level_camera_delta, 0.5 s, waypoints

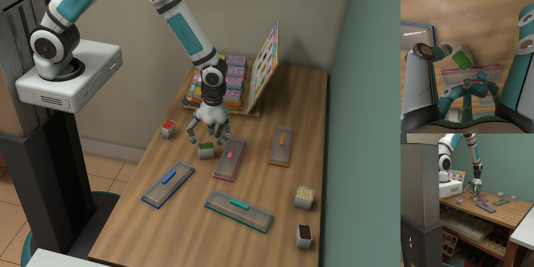R 53 873 1032, 0 100 0, 98 0 18, 61, tips 0 -58 147, 110 -36 130, 17 23 147, -17 23 147, 20 7 94. Base. Camera 954, 1 64 77, 100 -2 0

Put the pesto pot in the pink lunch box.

R501511499500499499498t500499500i502499498m499498500r501498500l500500500 B500500500
